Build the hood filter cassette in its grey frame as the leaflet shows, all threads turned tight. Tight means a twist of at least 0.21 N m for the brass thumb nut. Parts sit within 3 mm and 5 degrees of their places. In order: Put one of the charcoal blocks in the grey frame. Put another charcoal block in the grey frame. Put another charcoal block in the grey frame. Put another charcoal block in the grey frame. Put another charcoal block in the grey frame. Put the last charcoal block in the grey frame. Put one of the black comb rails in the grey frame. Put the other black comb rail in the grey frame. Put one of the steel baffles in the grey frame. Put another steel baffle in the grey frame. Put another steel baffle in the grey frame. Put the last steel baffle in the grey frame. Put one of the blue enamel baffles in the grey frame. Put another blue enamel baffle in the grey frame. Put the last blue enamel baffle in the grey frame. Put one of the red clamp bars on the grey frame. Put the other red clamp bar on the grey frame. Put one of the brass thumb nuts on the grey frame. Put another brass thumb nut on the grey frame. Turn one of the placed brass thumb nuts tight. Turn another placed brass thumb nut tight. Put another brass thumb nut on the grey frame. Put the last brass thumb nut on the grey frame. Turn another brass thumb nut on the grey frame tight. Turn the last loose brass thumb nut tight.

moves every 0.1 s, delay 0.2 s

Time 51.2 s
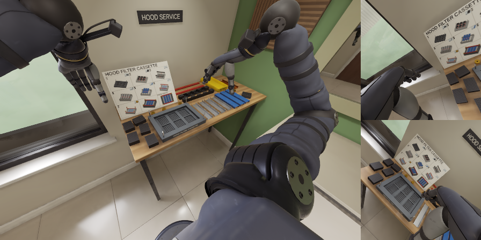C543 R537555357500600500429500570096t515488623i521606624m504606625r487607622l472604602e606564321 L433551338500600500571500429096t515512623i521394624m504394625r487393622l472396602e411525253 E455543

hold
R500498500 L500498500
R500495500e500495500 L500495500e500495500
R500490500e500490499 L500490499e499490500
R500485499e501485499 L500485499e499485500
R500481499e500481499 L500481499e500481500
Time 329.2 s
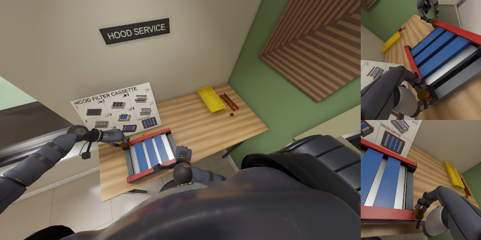C558 R501666293499600500507500600017t510532624i525563625m507564624r490541557l478540552e579628247 L418666311500600500405500468018t516469624i524436625m506435625r490460563l479461557e377591234 E482558

R501499500500516500500 L500500500500518500500t499479492i499513496m501510496r500500497l500500498
R501499500500513500500 L500499499500517500500t497476490i498514495m501511495r500500497l500500498
R500499500500509500500 L501500499500517501500t497475490i498515495m500512495
Rt513527489r500501500 L501500499499518501500r500499498l500499498
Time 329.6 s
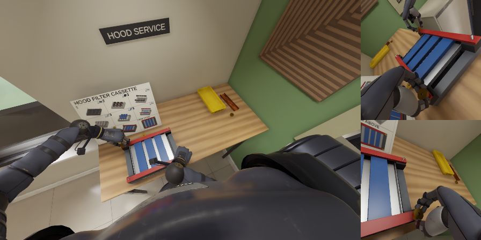C558 R501666293500600500529500596017t510532624i525563625m507564624r490542556l478541551e570630241 L418666311500600500400500491018t519469624i524436625m505436625r491460560l479461554e379591240 E482558

L501499500499518500500t496475490
Rt515527489 L500500500500518500500
L500500500500517500500m501511495r499499499l500499499
R500499500500501500500 L500499499500513500500
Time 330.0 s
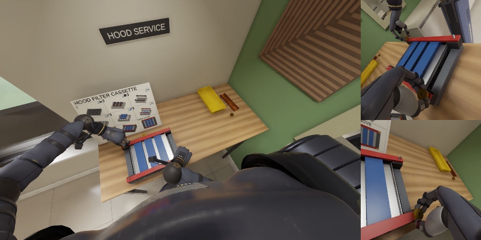C558 R501666293500600500536500593017t510532624i525563625m507564624r490543556l478541551e567630239 L418666311500600500402500520017t519469624i524437625m505437625r491459557l479460552e382592247 E482558

L500499499500509500500
Lt494475490i497513495r500499499l500499500
Rt516528489i496485495m499489496
hold
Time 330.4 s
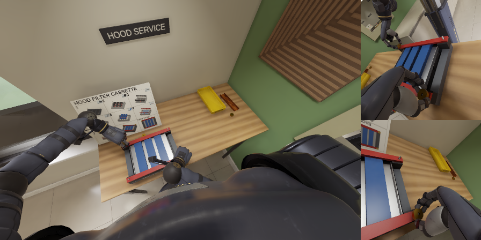C558 R501666293500600500536500593017t511532624i525563625m507564624r490543556l478541551e567630239 L418666311500600500407500536017t519469624i524437625m506437625r490459557l478459551e384592251 E482558

L500500500
hold
R500500501t510517494i498490497m499494497 Lt495484495i499508498m500507498r500499500
Rt501503500i500498500m500499500 Lt499497500i500501500m500501500r500499500
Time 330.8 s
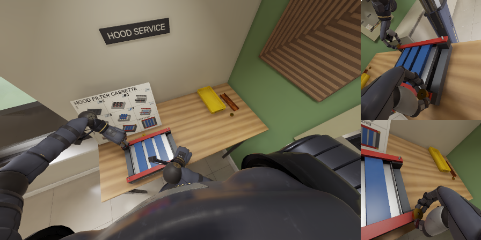C558 R501666293500600500536500593017t512531624i524564625m506563624r490543556l478541551e567630239 L418666312500600500407500536017t519469624i523437625m506436625r490458556l478458551e384592252 E482558

R500500501500500500500t500499500i500501500m500501500 Lt500501500i500499500m500499500r500501500
Rt500498500i500503500m501503500 L500500500500500500500t500502500i500498500m500498500r500501500
R500500500500496500500t501498500i500504500m500504500 L500500500500495500500t499503500i500497500m500497500
R500500500500486500500t502494500i500506500m500506501r500499501l500499501e518498512 L500500500500485500500t499505500i500495500m500495500r500500501l500501501
R500500500500473500500t503494500i500504500m500504501r500500503 L500500500500473500500t497505500i500496500r500502503l500500503
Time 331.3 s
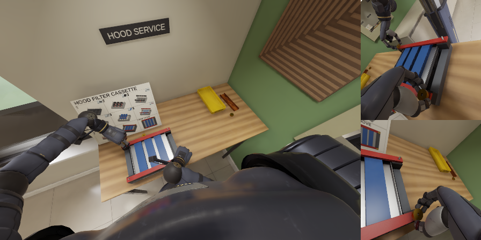C558 R501666293500600501536500593022t510529624i524565626m506565624r490543556l478541551e567630240 L418666312500600500407500536022t519472624i523435625m506434625r490458556l478458551e384592252 E482558

R500501500500460500500t503496500r500499504l501498505 L501500499500460500500t497503500r500501506l500501504e485496468
R501500499500455500500t503507500i499494500m500496500r500498509l501498508 L501500499500456500500t497494500i500505500m500505500r500501509l501502508
R502499499500462500500t502506500l501499507 L501499499500463500500t498494500m500505500
R501500499499474500500t501506500i500494500m500495500e527488528 L501499500501475500500t499494500m500505500
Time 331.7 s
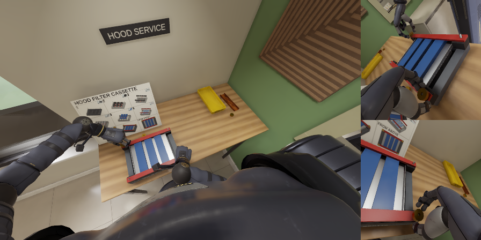C558 R501666293500600501498499600033t513523624i524571626m506570625r490542559l478540553e580628248 L418666311499600500400499497031t517476625i523430625m506430625r490460559l478459554e380592242 E482558

Rt501500500i500499499m500495500 L499500501501488500500t500499500i500505500m500499500
R499500500500497501500t500502499i500496499m500499500 Lt501496499i500502500m500502500
Rt501513496i499492498m500496498r500500498l500500499 Lt502485496i499507498m500507498r500500498l500500498
R500500499500501500500t502521493i498489497m500493496r500500497l501500497 L500500499500501500500t502478493i499510496m500510496r500500497
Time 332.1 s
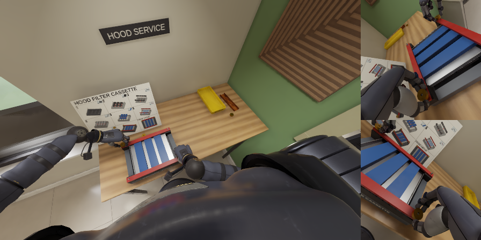C558 R501666293500600500459500591023t515528625i524566626m506565625r490540566l479539560e592623259 L418666311499600500409500459023t515473625i523435626m506434626r490460566l479461560e376590233 E482558

R500500500500505500500 L500500500500504500500t502480493l501500497
R500500500500509500500i498489497m499492497r500500497l501501497 L500500500500509500500t502479493i499511496m500510496r500500497
R500499500500514500500t504520494r500500497 L500499499500514500500r500500497l501499497
R500499500500517500500t505523492i498487496m499490496l500500498 L501499499500517500500t502478492i498513496r500500497
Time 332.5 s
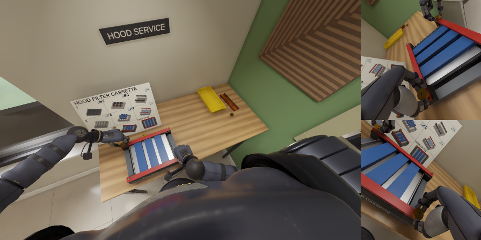C558 R501666293499600500461499592020t514530624i524565625m507564624r490540564l479539557e592623258 L418666311499600500408500461019t515470624i524436625m506436625r490460564l479461558e376590234 E482558

R501500500500518500500t506526491i498487496m500488495r500500497l500500498 L501499499500518500500t501476491i497514496m499511496r500500497l500500498
R501500500500518500500t506527490i498487496m500487495l500500498 L501499499499518500500t500473490i497516495m499512495r500500497l500500498
R501500500500518499500r500501497l500501498e480506488 L501499499499518500500l500500498
R501500501500517499500t508526490r500501497l500501498 L501499499500518500500t498474490r500499497l500500498
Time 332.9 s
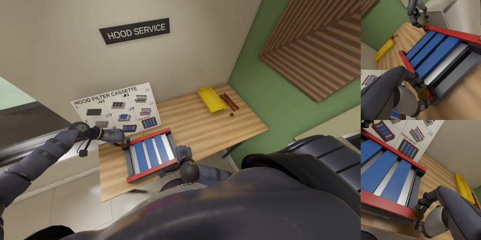C558 R501666293499600500484500599019t513530624i524563625m506564625r490540561l479540555e585626251 L418666312500600501401500483018t518469624i525436625m506437625r490460561l479460555e379591238 E482558

R501500501500517500500 L501499499500518500500l500499498
R502500500500518500500 L501499498499518500500t495474490
R502500500501518499500t511526490r500501499l500501499 L501499498499518500500t494475490r499499499e505497516
R503500500500517499500 L501499497500516500500
